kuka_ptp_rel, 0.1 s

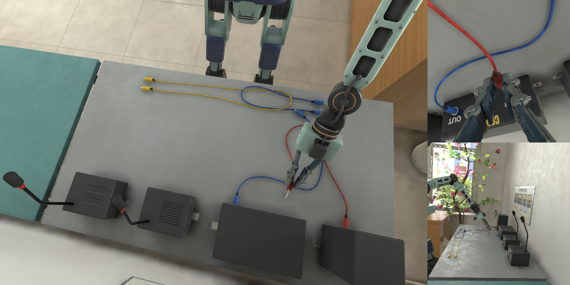R joints -60 69 -37 94 -16 2 78, 634 247 66, 63 -13 -77, 19 98 -1, 14. Torso joints 416. Base. Camera 750 66 761, -26 -11 -96, -21 98 -6

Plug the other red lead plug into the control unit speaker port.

PTP_REL {A1 1.88, A2 0.06, A3 1.23, A4 -0.90, A5 -1.75, A6 -1.53, A7 -1.77}
GRIP(0.0)
